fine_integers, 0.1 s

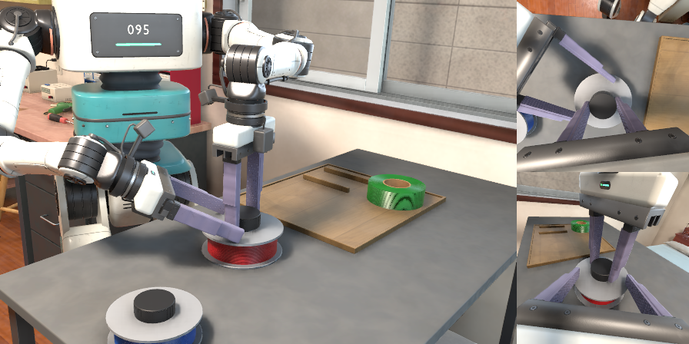R 582 49 63, 14 88 -46, 99 -16 0, 109. L 584 77 69, 0 0 -100, -60 80 0, 60. Base. Camera 1381 -262 443, -86 40 -32, 41 91 4
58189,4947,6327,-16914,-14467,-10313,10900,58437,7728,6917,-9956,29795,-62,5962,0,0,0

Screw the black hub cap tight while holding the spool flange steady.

58052,4727,4373,-17234,-14736,-9951,10900,58538,7727,6717,-2727,31305,-61,4949,-3,-3,0
